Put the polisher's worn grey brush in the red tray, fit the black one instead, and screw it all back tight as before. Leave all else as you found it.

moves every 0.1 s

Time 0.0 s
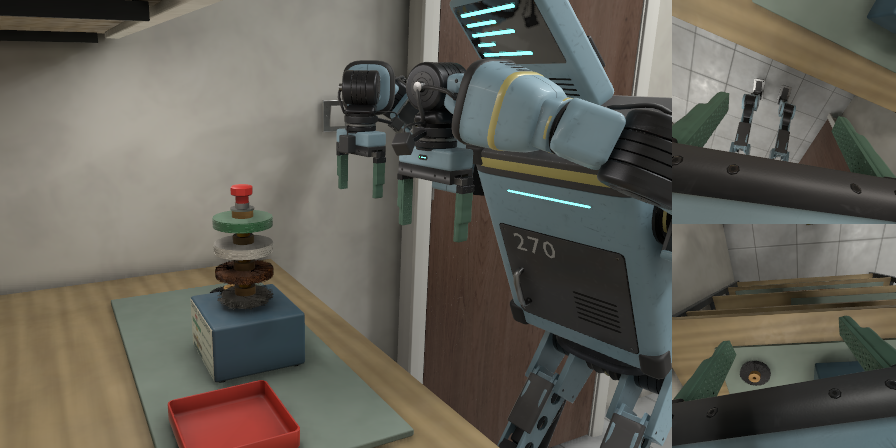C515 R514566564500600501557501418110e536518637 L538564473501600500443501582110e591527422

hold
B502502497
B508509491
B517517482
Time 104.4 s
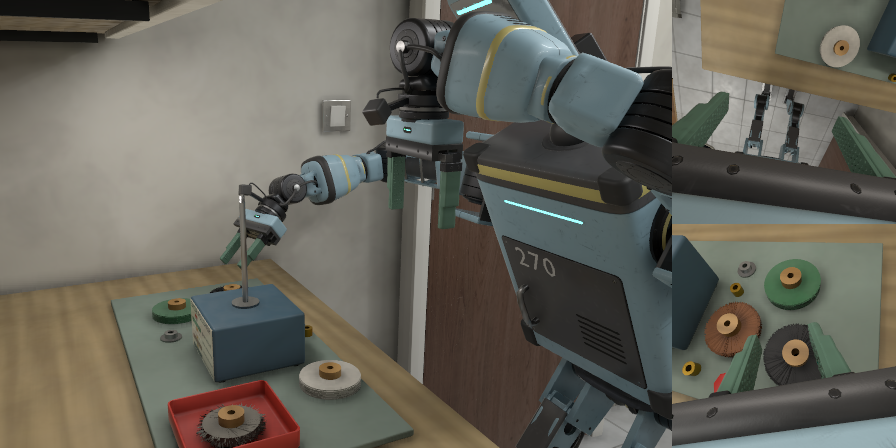C515 R445605558448564443426500568050e539559627 L529551446501600500457500590110e579517392

R496518503
R500508501
R501502500
hold
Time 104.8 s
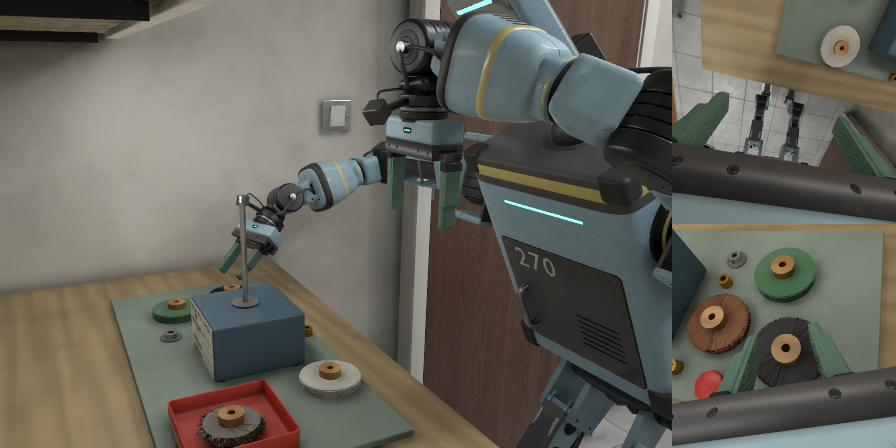C515 R444611560448564444426500568050e538559627 L529551446501600500457501590110e579517392

hold
R500509497
R499518494
R499519495
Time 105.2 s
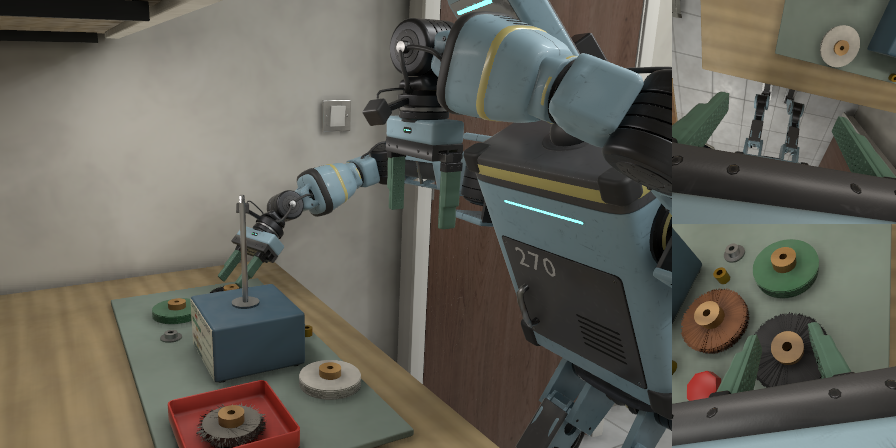C515 R444616558448564444426500568050e537559626 L529551446501600500457501590110e579517392

R499514498
R500508501
hold
hold
R500500500500500500473
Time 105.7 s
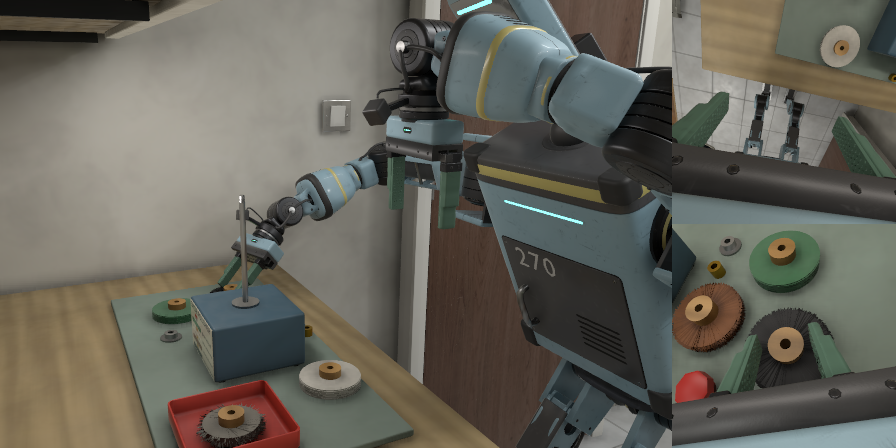C515 R443619558448564444426500568050e535559625 L529551446501600500457501590110e579517392

hold
hold
hold
hold
hold
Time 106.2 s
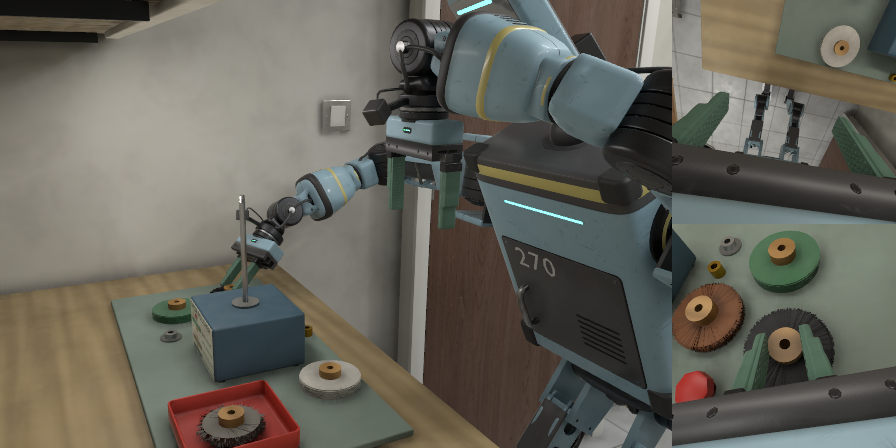C515 R443619558448564444426500568033e535559625 L529551446501600500457501590110e579517392

R500489499
R501477498
R502465492
R504456486
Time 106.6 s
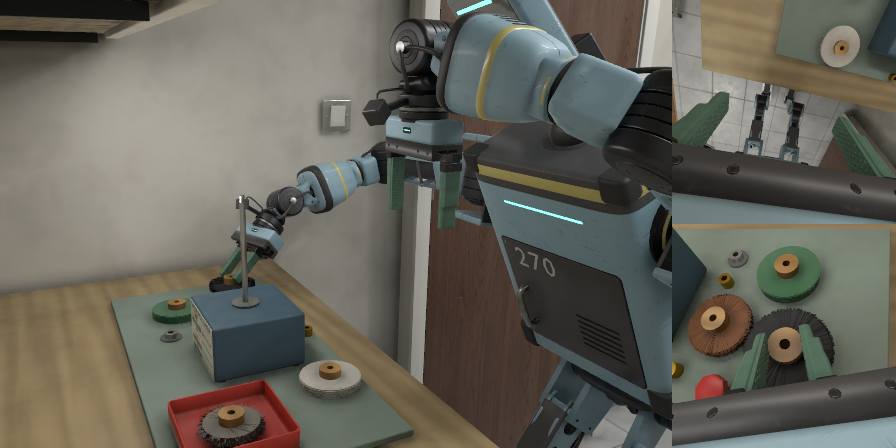C515 R444610557448564444426500568032e537558626 L528551446501600500457501590110e579517392

R505452480
R506452477
R506453474
R506454473
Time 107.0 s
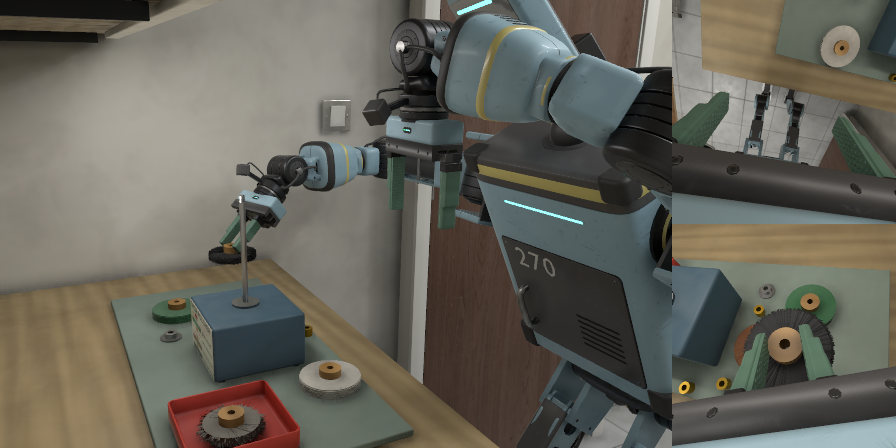C515 R446590547448564444426500568032e536556625 L529551446501600500457501590110e579517392

R507455472
R508456470e486485490 Le500500500
R508457469e484481487
R508457468499500500500e483481485
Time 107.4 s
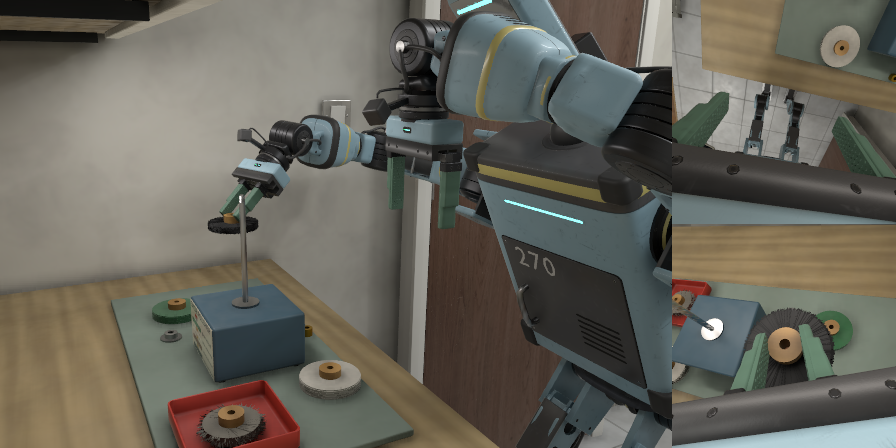C515 R450570535448564444426499568032e530550621 L529551446501600500457501590110e579517392

R509461466e483479483
R509460465e482479481
R509461464e483476479
R510465462
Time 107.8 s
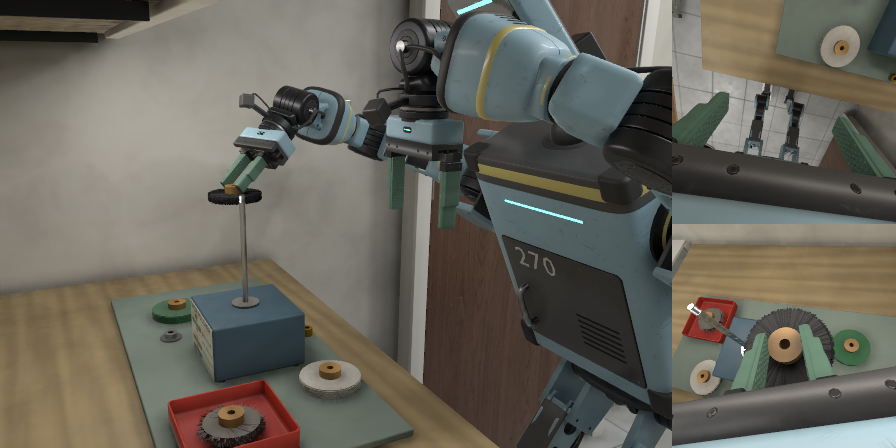C515 R453554520448564443426500568032e522541613 L529551446501600500457501590110e579517392

R511467459
R511470457
R511479457
R511488459
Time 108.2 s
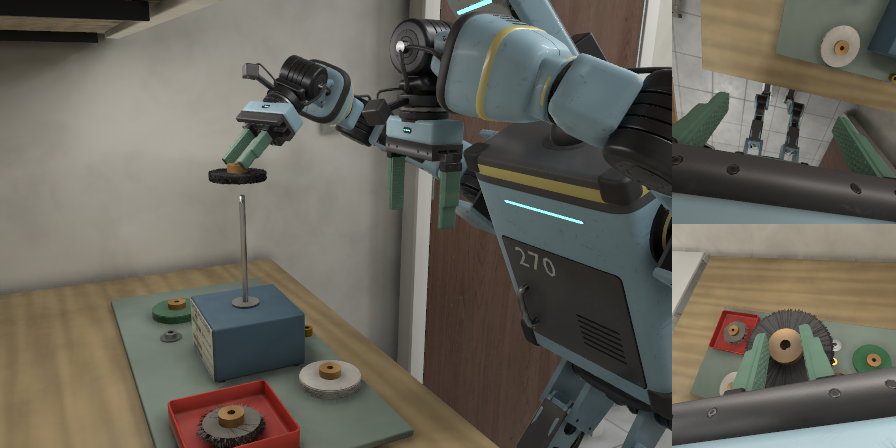C515 R458541502448565444426500568032e515530600 L529551446501600500457501590110e579517392

R508502469e492488480
R505511481
R503512492
R501508498
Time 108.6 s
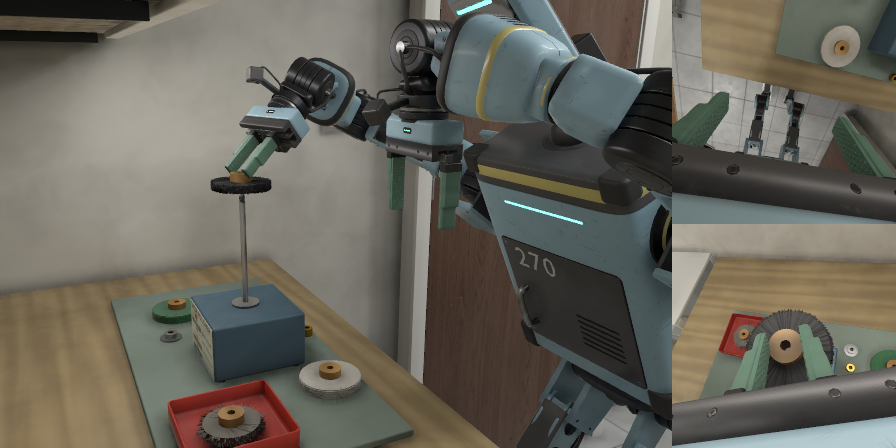C515 R461544492448564444426500568032e512528594 L528551446501600500457501590110e579517392

R500506500
R499506500
R500506500
R500506500
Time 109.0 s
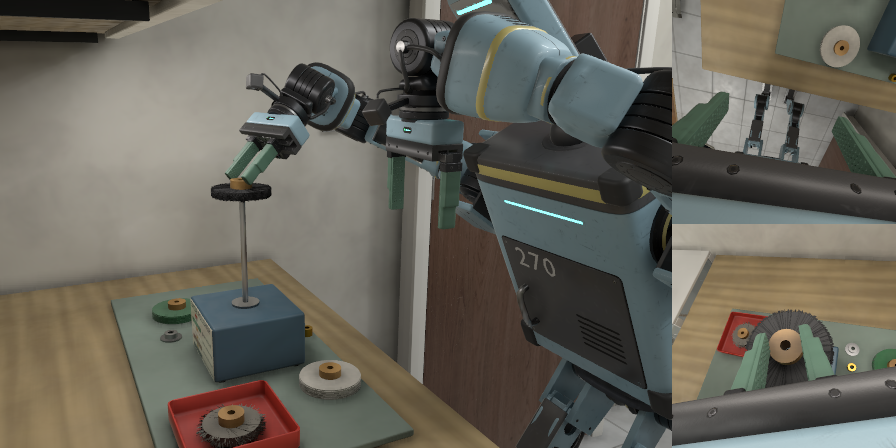C515 R461547492448564444426500568032e512529595 L529551446501600500457501590110e579517392

hold
hold
hold
R500509500
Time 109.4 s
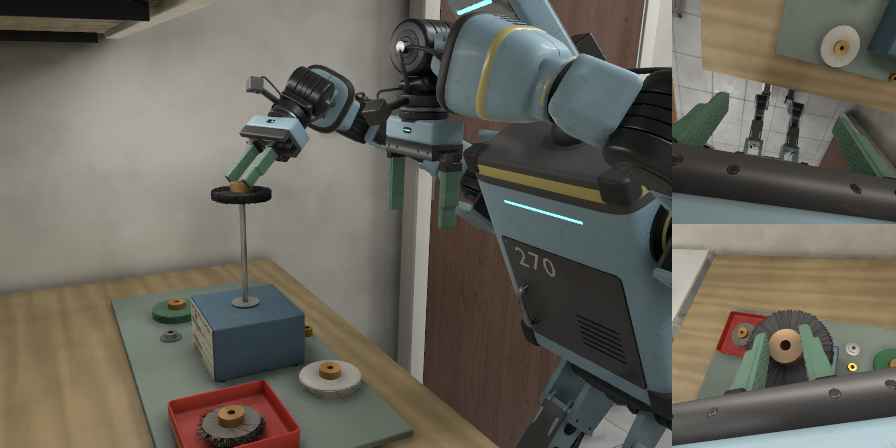C515 R461548492448564443426500568032e512529595 L529551446501600500457501590110e579517392

R500520500
R500533500
R500541500e498513504
R500547500e498515505
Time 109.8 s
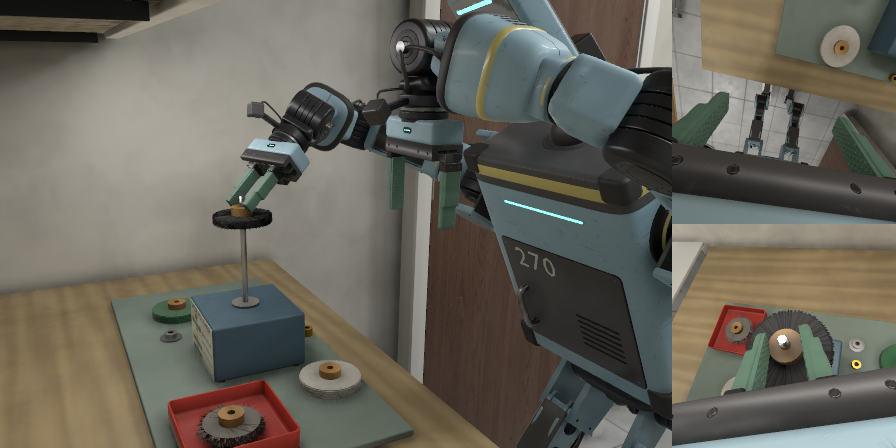C515 R461560492448564443426500568032e511534596 L529551446501600500457501590110e579517392

R500549500e497517503
R500550500e496518501
R500548500e496518501
R500540500e497514501
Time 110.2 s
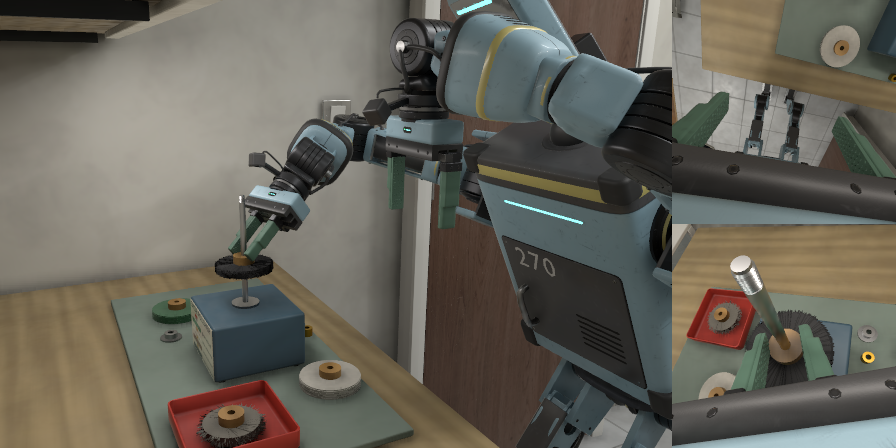C515 R461581492448564443426500568032e510541597 L529551446501600500457500590110e579517392

R500533500
R500522500
R501515500
R500507500
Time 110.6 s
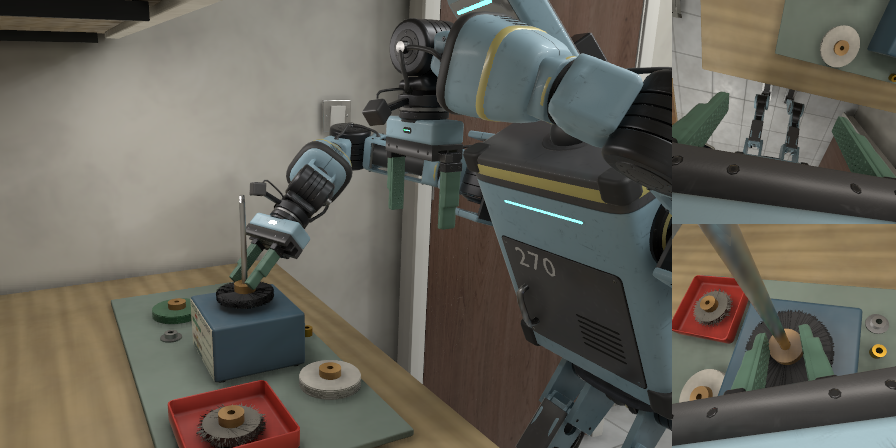C515 R461592492449564443426501567032e509546597 L529551446501600500457501590110e579517392

R500502500
hold
hold
R500500500500500500518
hold
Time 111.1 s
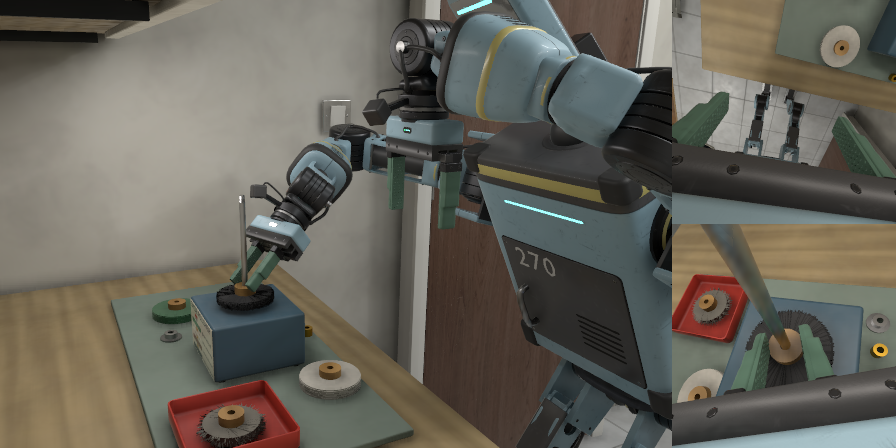C515 R461592492448564443426500568035e509546597 L529551446501600500457501590110e579517392

hold
R500500500
R503497503
R508490509
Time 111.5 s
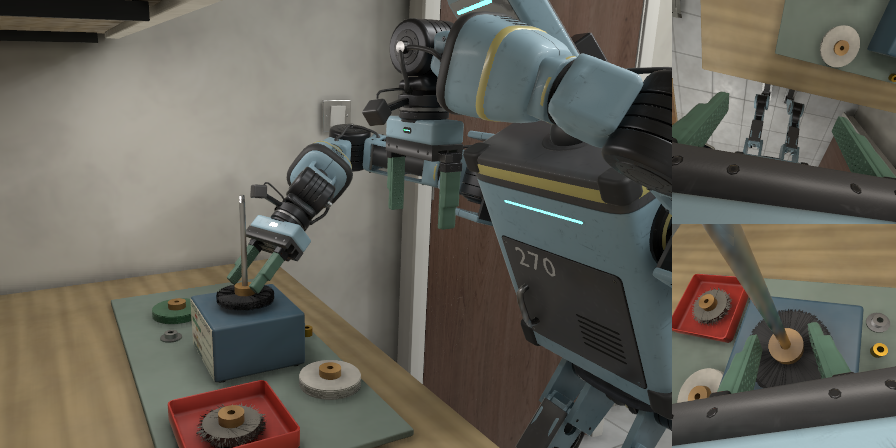C515 R462592493448564443426500567050e509546598 L528551446501600500457501590110e579517392

R513487518500500500495
R517489527
R517498536501500500490
R516510543
